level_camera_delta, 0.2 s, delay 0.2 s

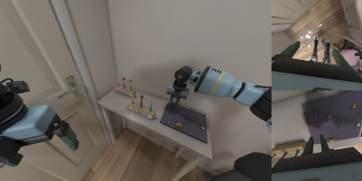R 246 417 426, 0 100 0, 88 0 -48, 23. L -211 242 86, 0 100 0, 97 0 26, 110. Base. Camera 1339, 0 60 80, 100 0 0

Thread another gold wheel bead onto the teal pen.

R576548506500501500500 L500500500 B500500500
